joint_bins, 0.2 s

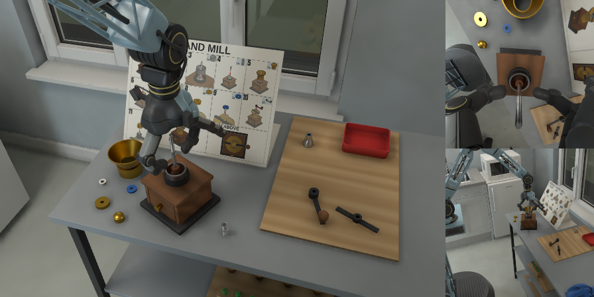R joints -9 31 -12 106 9 44 13, 697 1 148, 0 0 -100, 94 -35 0, 47, tips 0 -36 157, 30 124 157, 0 34 160, -30 124 157. Torso joints 521. Base. Camera 107 -351 769, 70 28 -66, 35 -94 -3

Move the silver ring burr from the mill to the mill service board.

128 133 128 129 130 122 127 78 128 128 128 128 128 128 128 127 128 128 128 128 128 128 128 128
